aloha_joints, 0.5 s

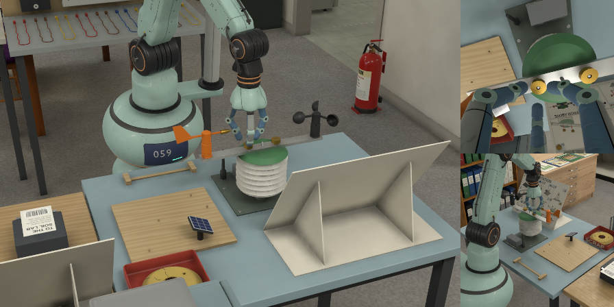R joints -17 12 109 -4 51 -25, 411 128 205, 1 -1 -100, 72 70 0, 32, tips 0 -24 147, 21 12 147, -21 12 147. Torso joints 260. Base. Camera 1753 -447 979, -81 32 -49, 37 93 0
[-0.305, 0.203, 1.898, -0.069, 0.888, -0.429, 0.23, 0.000, -0.024, 0.147, 0.021, 0.012, 0.147, -0.021, 0.012, 0.147, 0.260, 0.000, 0.000, 0.000]

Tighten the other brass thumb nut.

[-0.303, 0.225, 1.925, -0.062, 0.835, -0.460, 0.22, 0.000, -0.022, 0.147, 0.020, 0.012, 0.147, -0.021, 0.013, 0.147, 0.260, 0.000, 0.000, 0.000]
